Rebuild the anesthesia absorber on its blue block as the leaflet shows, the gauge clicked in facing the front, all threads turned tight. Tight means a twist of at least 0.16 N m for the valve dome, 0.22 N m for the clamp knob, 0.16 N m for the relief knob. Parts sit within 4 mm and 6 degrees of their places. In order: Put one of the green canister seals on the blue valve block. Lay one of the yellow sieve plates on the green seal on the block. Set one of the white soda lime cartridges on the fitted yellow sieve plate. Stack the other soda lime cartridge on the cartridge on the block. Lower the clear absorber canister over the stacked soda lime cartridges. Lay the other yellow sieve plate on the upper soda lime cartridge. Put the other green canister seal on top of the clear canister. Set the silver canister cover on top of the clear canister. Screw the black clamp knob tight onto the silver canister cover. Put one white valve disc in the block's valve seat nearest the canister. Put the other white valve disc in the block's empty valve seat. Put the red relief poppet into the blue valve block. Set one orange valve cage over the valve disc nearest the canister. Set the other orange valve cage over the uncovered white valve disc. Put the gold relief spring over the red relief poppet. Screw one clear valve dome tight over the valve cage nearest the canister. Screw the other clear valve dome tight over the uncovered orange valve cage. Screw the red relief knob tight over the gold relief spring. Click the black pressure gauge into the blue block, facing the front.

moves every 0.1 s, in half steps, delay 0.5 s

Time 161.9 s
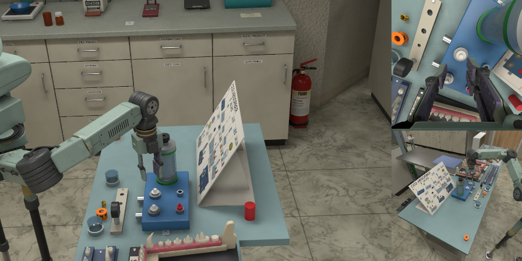C531 R452738593501600500588499548035e390692528

R457524630e585522587
R459526627e579518595
R459528627
R463526625502500501505e558504609
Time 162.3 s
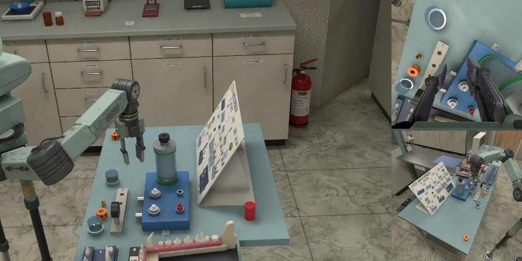C531 R438738613501600499588500548037e396690534

R462526627e551508614
R461528628e541506621
R462526627e537524626
R463524625e532534627
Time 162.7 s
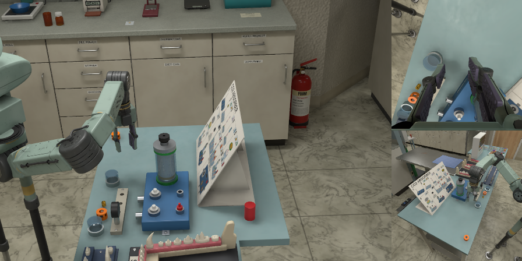C531 R427743643500600499588500548042e413693552

R462530627e519528630
R465532619501500498505
R469532604
R474532583
